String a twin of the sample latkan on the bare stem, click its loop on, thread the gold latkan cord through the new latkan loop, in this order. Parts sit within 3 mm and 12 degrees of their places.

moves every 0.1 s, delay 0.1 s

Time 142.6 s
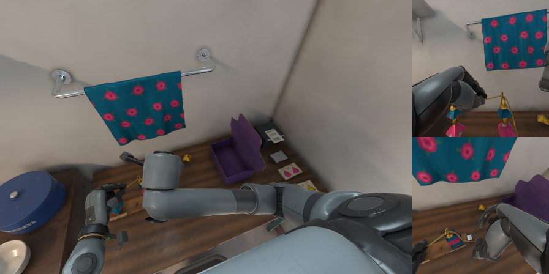C548 R462625316458590491535526590014t517526607i526567609m506544575r487540567e553616295 L430629310519563575557555439000t514459623i524452624m506455563r486458557e384585193

R521498493 L497503480491500503500
R518498494 L497505478491500503500
R512499496 L498507477491500502500
R505500498 L498509477492500502500
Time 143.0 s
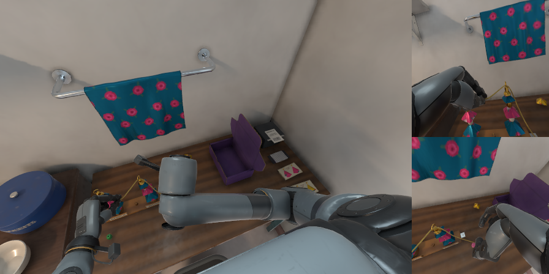C548 R470624313457590491535526590014t517526607i526567609m506544575r487540567e561616292 L428631300517573566555548432000t514459623i524452624m506455563r486458557e381575189

L498511477492500502500
R500500500 L499513478492500502500
L500516480492500502500
L501520484492500502500e500499498
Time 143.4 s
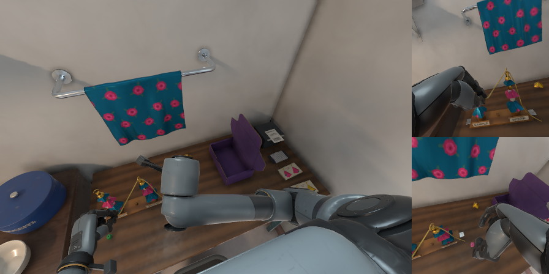C548 R471624313458590491535526590014t517526607i526567609m506544575r487540567e563617292 L428635291515580558554542427000t514459623i524452624m506455563r486458557e381568187

L501523490494500502500e502509500
L502525497496500501500
L502526502496500501500
L502525505497500500500
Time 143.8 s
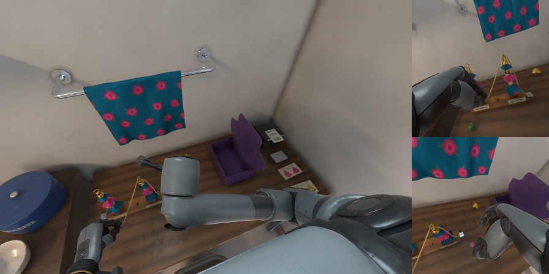C548 R471624313458590491535526590014t517526607i526567609m506544575r487540567e563617292 L428647286513586550553536423000t514459623i524452624m506455563r486458557e382572186

L503524506498500500500
L503521505498500501500
L501513504
L500506501
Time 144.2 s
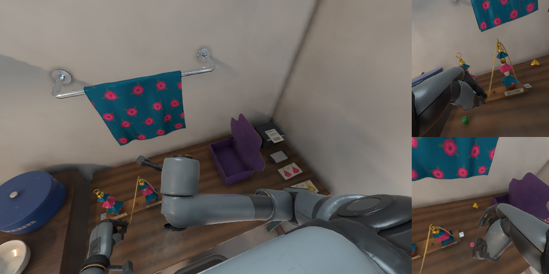C548 R471624313458590491535526590014t517526607i526567609m506544575r487540567e562617292 L429656288512587547553534422000t514459623i524452624m506455563r486458557e385582187

hold
hold
hold
hold
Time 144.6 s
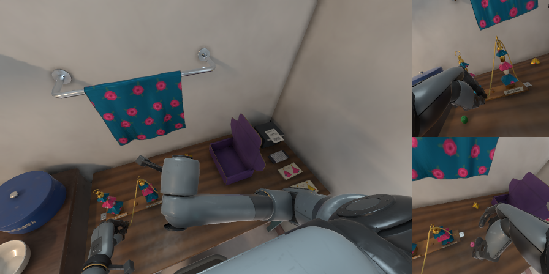C548 R471624313458590491535526590014t517526607i526567609m506544575r487540567e562617292 L429657289512588547553534422000t514459623i524452624m506455563r486458557e386583187

hold
hold
Lt503491497i499508497m500500501
Lt503503499i500496500m500501505r500501504
Lt504515500i502481502m500501510r500503507
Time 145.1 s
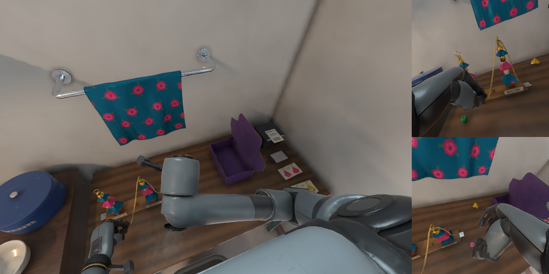C548 R471624313458590491535526590014t517526607i526567609m506544575r487540567e563617292 L429657289512588547553534422000t513459623i524451624m506455563r486458557e386583187

Lt503519501i502477502m500500508r500501506
Lt502518500i502476500m500500506r500500506
Lt500510500i501489498m500500503r500500504
Lt500503500i500497499
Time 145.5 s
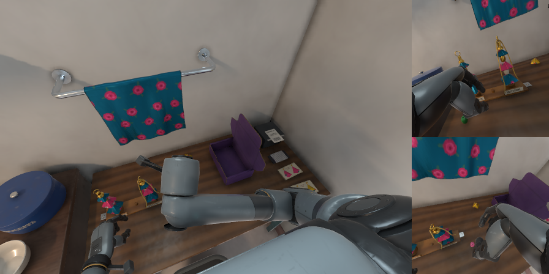C548 R471624313458590490535526590014t517526607i526567609m506544575r487540567e563617292 L429657289512588547553534422016t517476624i526431626m506456573r487459564e386583187

hold
Li500501500m500500501
hold
hold
